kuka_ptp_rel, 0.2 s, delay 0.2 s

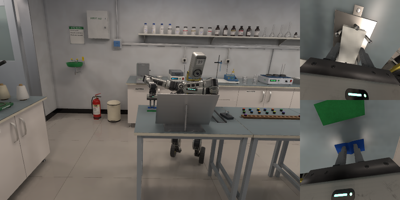R joints 128 66 -125 107 -76 86 15, 408 -334 14, 0 0 -100, 36 -93 0, 23. L joints 115 1 -104 79 117 -83 4, 421 -63 46, 0 0 -100, -94 -35 0, 59. Torso joints 228. Base. Camera 2043 230 605, -90 -32 -29, -35 94 3

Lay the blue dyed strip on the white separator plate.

R: PTP_REL {A1 0.01, A2 0.09, A3 0.05, A4 -0.04, A5 -0.01, A6 0.02, A7 -0.11}
R: GRIP(7.7)
L: PTP_REL {A1 -0.05, A2 0.01, A3 -0.03, A4 0.08, A5 -0.08, A6 0.08, A7 0.07}
L: GRIP(75.0)
